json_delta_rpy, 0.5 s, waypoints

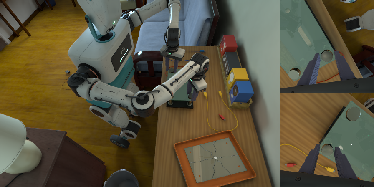R 518 6 108, 0 1 -100, -64 77 0, 41. L 361 165 108, 0 0 -100, -99 14 0, 41. Base. Camera 524 -527 861, -31 50 -81, 92 37 -12

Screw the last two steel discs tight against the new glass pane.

{"right": {"position": {"x": 0.1, "y": 0.1, "z": -0.2}, "rotation": {"roll": -0.1, "pitch": 0.1, "yaw": 62.4}}, "left": {"position": {"x": 0.2, "y": -0.2, "z": 0.0}, "rotation": {"roll": -0.1, "pitch": 0.0, "yaw": 61.9}}}
